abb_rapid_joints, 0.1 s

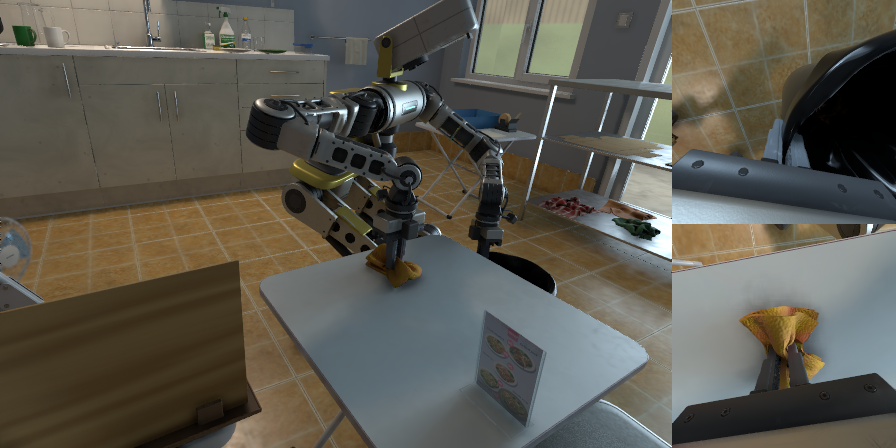R joints 70 101 -90 132 79 -73 57, 257 -388 558, 0 -1 -100, 42 91 -1, 12. L joints 58 12 -90 87 56 -76 -67, 397 -28 429, 7 -10 -99, 57 -81 12, 6. Torso joints 88. Base. Camera 531 -1155 1012, -44 79 -41, 86 50 4
T_ROB_R: MoveAbsJ [70.4,100.9,-90.3,132.1,78.9,-73.3,57.5], vmax, fine, tool0;
T_ROB_R: g_MoveTo 12.1;
T_ROB_L: MoveAbsJ [58.3,12.2,-90.0,86.9,56.4,-75.5,-67.4], vmax, fine, tool0;
T_ROB_L: g_MoveTo 6.1;
Set_torso [87.6];
Set_base [0.0,0.0,0.0];

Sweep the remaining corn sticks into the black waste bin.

T_ROB_R: MoveAbsJ [72.6,100.8,-86.2,133.4,82.9,-78.2,58.3], vmax, fine, tool0;
T_ROB_R: g_MoveTo 7.1;
T_ROB_L: MoveAbsJ [58.2,12.6,-89.9,87.7,56.0,-75.1,-67.2], vmax, fine, tool0;
T_ROB_L: g_MoveTo 0.4;
